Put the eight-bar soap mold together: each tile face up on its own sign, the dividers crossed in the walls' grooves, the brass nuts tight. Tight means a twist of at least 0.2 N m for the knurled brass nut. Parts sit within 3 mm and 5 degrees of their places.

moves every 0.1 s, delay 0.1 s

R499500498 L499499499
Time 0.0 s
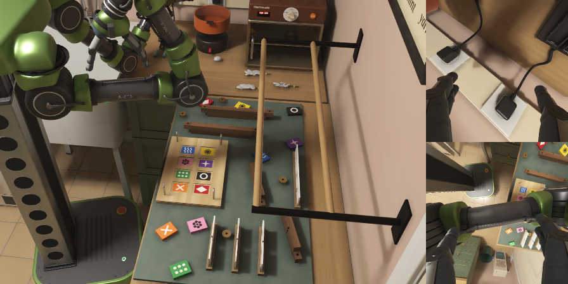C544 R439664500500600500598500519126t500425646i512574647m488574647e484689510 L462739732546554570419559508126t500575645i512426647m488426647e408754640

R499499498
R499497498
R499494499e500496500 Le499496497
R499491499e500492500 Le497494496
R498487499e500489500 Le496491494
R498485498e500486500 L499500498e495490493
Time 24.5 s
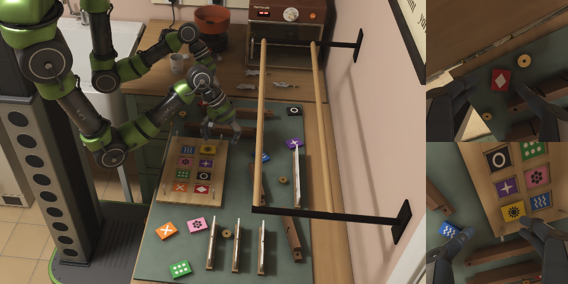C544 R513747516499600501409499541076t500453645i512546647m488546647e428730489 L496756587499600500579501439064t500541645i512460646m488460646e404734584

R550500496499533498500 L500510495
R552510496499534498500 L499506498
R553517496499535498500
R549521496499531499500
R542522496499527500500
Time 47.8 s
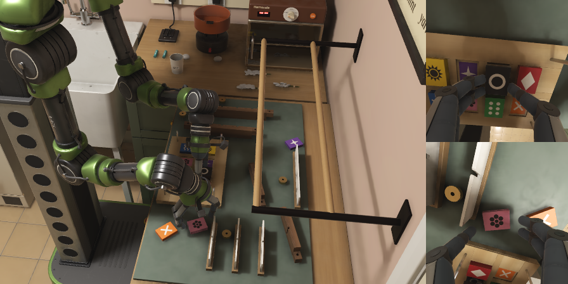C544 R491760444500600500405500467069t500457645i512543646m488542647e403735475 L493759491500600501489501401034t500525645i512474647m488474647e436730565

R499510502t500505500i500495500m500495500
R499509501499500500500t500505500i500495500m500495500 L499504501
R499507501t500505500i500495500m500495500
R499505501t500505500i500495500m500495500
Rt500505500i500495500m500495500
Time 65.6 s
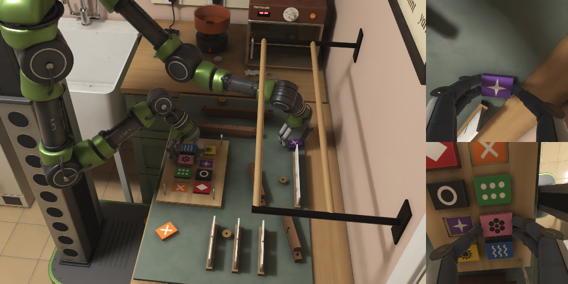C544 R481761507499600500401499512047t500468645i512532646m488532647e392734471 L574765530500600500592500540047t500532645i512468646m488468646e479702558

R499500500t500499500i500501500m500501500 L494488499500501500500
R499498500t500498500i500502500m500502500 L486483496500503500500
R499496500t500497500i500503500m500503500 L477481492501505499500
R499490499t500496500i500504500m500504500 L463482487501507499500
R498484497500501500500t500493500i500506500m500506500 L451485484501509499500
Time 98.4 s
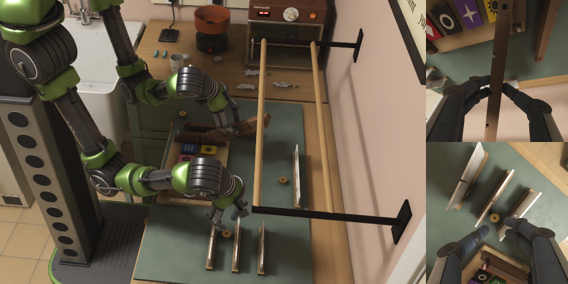C544 R513745432500600500417500444026t500478645i512521646m488521647e431728459 L519729509543589487551489585014t500514644i512484646m488483646e438726556

L487504485523535513500
L487506486521535514500
L487507486520535515500
L487509487518535516500
L488510486516536517500
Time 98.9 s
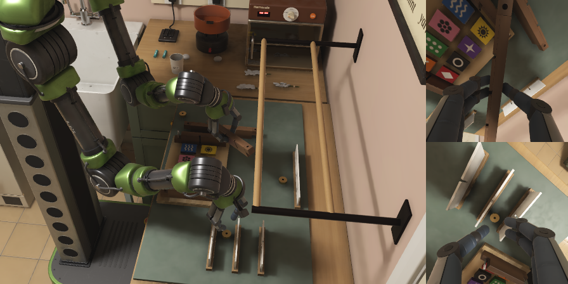C544 R513745432500600500417500444026t500478645i512521646m488521647e431728459 L514732502521598501587481545014t500514644i512484646m488483646e440724552

L488513487515535518500
L489516489512532516500
L490519491509527515500
L492521494506520511500
L494520496504514509500
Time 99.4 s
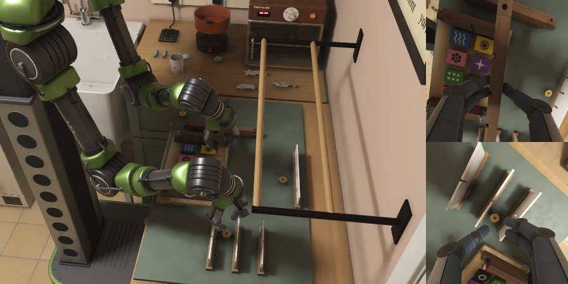C544 R513745432500600500417500444026t500478645i512521646m488521647e431728460 L509739497501599515600499499014t500514644i512484646m488483646e442722549

L496516498502508505500
L498512499
hold
L499503501
hold
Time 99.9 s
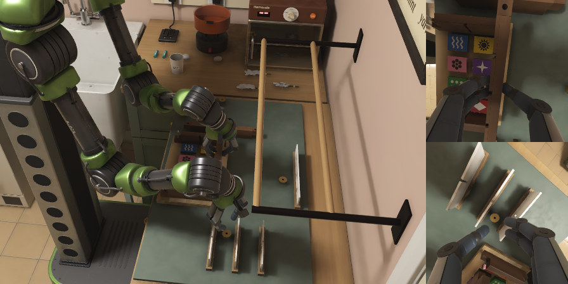C544 R513745432500600500417500444026t500478645i512521646m488521647e431728460 L508745496497598518599505490014t500514644i512484646m488483646e442723550

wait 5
R500498502 L499499502
hold
hold
R499499502
hold
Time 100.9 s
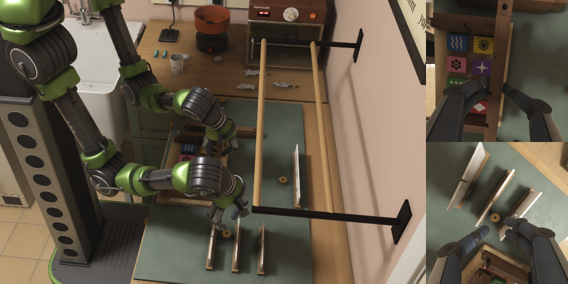C544 R513744432500600500417500444026t500478645i512521646m488521647e431728460 L508745497497598518599505490014t500514644i512484646m488483646e442723550

hold
L499499502500500501500
L500501502500499502500
L500504502
L500507501
L500509501t500479490i500522490m500522490
L499510501
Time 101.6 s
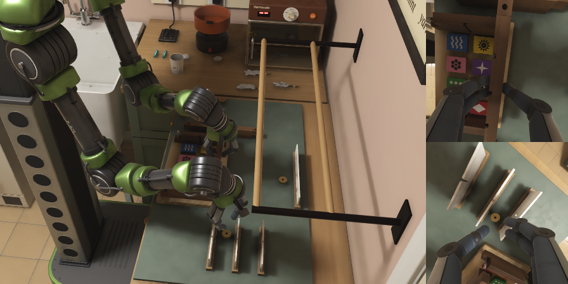C544 R513744432500600500417500444026t500478645i512521646m488521647e431728460 L508747497495598518599507490014t500514644i512484646m488483646e442723550

L499510501
L499509501
L500506501
hold
hold
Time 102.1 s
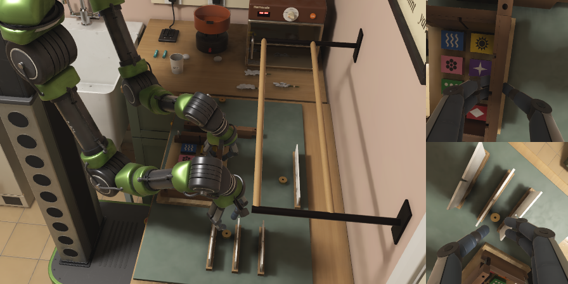C544 R513744432500600500417500444026t500478645i512521646m488521647e431728460 L508751497495598518599507491014t500514644i512484646m488484646e442723551

hold
L499499501
hold
L499500501
L499503502
L499504502
L499503500
L499502500
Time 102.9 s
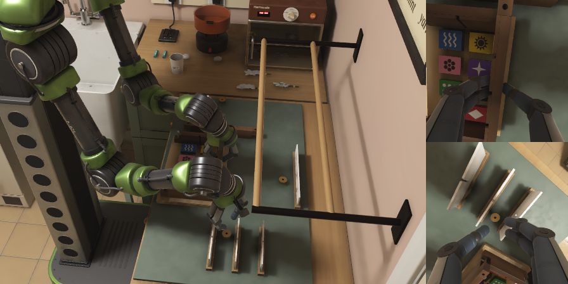C544 R513744432500600500417500444026t500478645i512521646m488521647e431728460 L508752497495598518599507490014t500514644i512484646m488484646e441724552

L499503500
L499503501
hold
hold
hold
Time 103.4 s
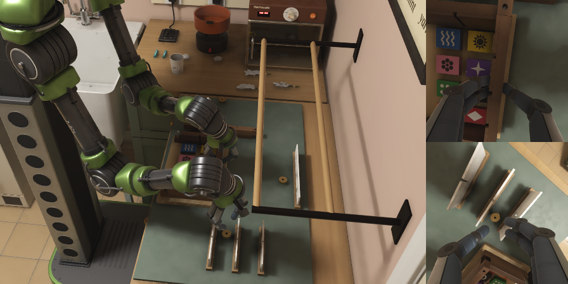C544 R513744432500600500417500444026t500478645i512521646m488521647e431728460 L508753497495598518599507490014t500514644i512484646m488484646e441724552

hold
L499506501
L499511501
L499511502
hold
hold
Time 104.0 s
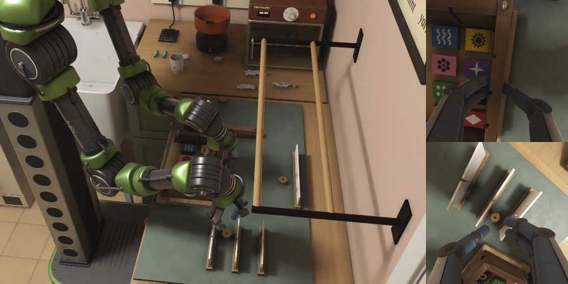C544 R513744432500600500417500444026t500478645i512521646m488521647e431728460 L508756497495598518599507491014t500514644i512484646m488484646e441724553

L500500501
hold
hold
R502500501497503500500t500498500i500502500m500502500 L499499501500500499500t500489496i500512496m500512496
R506500500495506500500 Lt500501500i500501500m500501500
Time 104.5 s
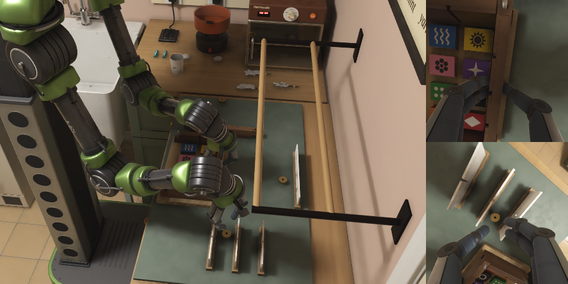C544 R513744432500600500417500444026t500478645i512521646m488521647e431728460 L508757497495598518599507491014t500514644i512484646m488483646e441724553

R512502500490512500500 L499497501t500501500i500499500m500499500
R518503500486517500500 L500495501500500500500t500502500i500497500m500497500
R524505499481523499500 L500490501t500503500i500497500m500497500
R529505499477527497500 L499484502500499500500t500509500i500492500m500492500
R533505498475529496500 L498477506499496498500t500513500i500489500m500488500
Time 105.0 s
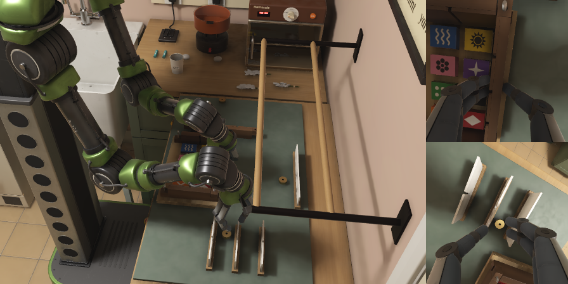C544 R520746431498599483407492464029t500476645i512523646m488523647e433728464 L508755497495598518599507490022t500519645i512480647m488480646e441724552

R535505498475529495500 L498473511498491495500m500491500
R536504498477527495500 L498475519497484491500
R535502498480525496500 L497480527495478488500t500503500
R531501498485519499500 L497486534493471486500
R525501498491514501500 L497491539491467484500
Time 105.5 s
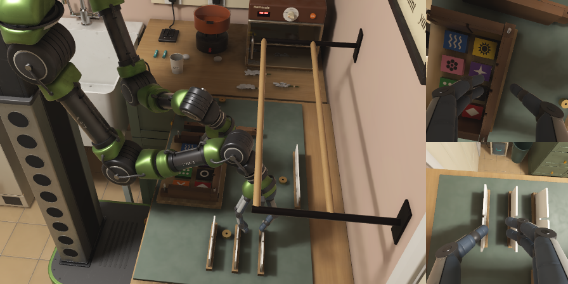C544 R534748429490589455401491506029t500476645i512523646m488523647e443725469 L508746503502599514599496509044t500531645i512470647m488470647e438726556

R515503498 L497495542489464483500
R506504498 L496497543488463483500
R501504499499501500500 L496498543486463484500
L496499543485464485500
R499500500 L497501544483464486500
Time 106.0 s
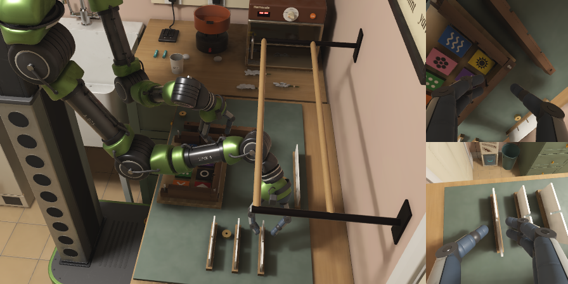C544 R539750428484586452402490516029t500476645i512523646m488523647e448722469 L507744520521598502579481559045t500531645i512470647m488470647e430731567

L497502543482464487500
L497504543480465487500
L497507541480466488500
L497512538481470490500
L497517532483475492500
